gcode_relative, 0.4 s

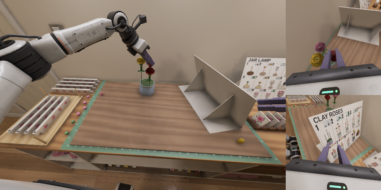R 495 -462 200, 41 65 -64, 85 -53 0, 34. L 682 46 274, 44 -48 -76, -73 -68 1, 18. Base. Camera 151 12 520, 71 11 -69, 15 -99 0

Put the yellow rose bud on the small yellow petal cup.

T1 G91 G1 X-56.7 Y3.9 Z-74.9 A-0.1 B0.1 C3.2 S34.0
T2 G91 G1 X0.0 Y0.0 Z0.0 A0.0 B0.0 C0.0 S12.1
